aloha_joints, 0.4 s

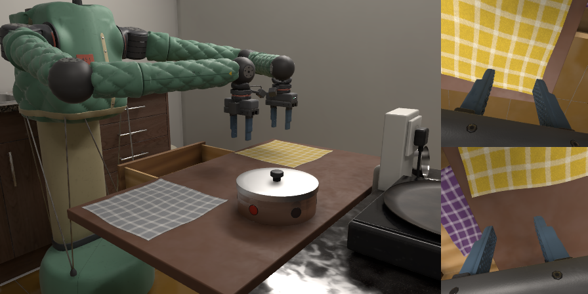R joints 79 14 -85 87 79 -91 -16, 794 130 862, -1 0 -100, 100 -4 -1, 50. L joints 74 54 -78 98 80 -90 -50, 805 354 860, -1 0 -100, -100 4 1, 50. Torso joints 620. Base. Camera 1535 -809 1146, -64 72 -26, 75 66 -2
[1.290, 0.951, -1.360, 1.713, 1.401, -1.574, -0.871, 0.46, 1.384, 0.242, -1.490, 1.510, 1.383, -1.595, -0.272, 0.45, 0.620, 0.000, 0.000, 0.000]

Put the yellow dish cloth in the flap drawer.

[1.298, 0.890, -1.368, 1.508, 1.396, -1.549, -1.021, 0.46, 1.390, 0.128, -1.508, 1.273, 1.377, -1.555, -0.374, 0.45, 0.620, 0.000, 0.000, 0.000]
